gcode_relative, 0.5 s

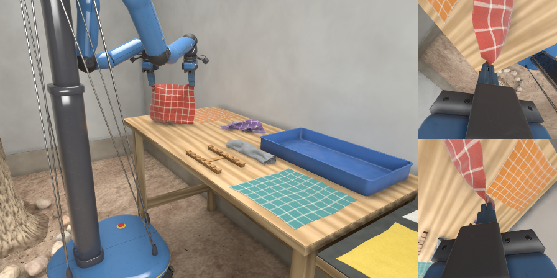R 519 117 225, 13 13 -98, 71 68 18, 1. L 347 254 221, 12 11 -99, -71 -68 -17, 2. Base. Camera -301 -1316 478, 52 79 -32, 84 -54 1

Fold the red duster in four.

T1 G91 G1 X14.9 Y-44.6 Z28.1 A4.8 B-4.9 C-1.4 S0.0
T2 G91 G1 X19.0 Y-30.1 Z22.5 A5.1 B-5.2 C-0.9 S5.2
